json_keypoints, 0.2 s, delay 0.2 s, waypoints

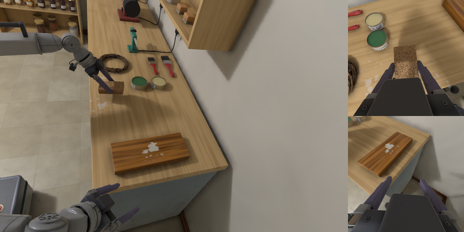R 819 -269 96, 63 36 -69, 50 -87 0, 80. L 824 257 70, 59 -13 -80, -21 -98 0, 61. Camera 774 -450 676, 36 59 -72, 93 -29 23
{"right": {"points": [743.7, -312.9, 178.8, 794.2, -226.0, 96.4, 844.1, -312.6, 96.3]}, "left": {"points": [753.7, 272.6, 165.5, 815.7, 217.8, 69.6, 832.7, 296.9, 69.5]}}

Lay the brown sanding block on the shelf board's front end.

{"right": {"points": [743.8, -313.6, 179.0, 794.3, -226.7, 96.5, 844.2, -313.4, 96.4]}, "left": {"points": [759.1, 197.4, 174.5, 805.5, 120.3, 88.2, 846.0, 174.4, 88.1]}}
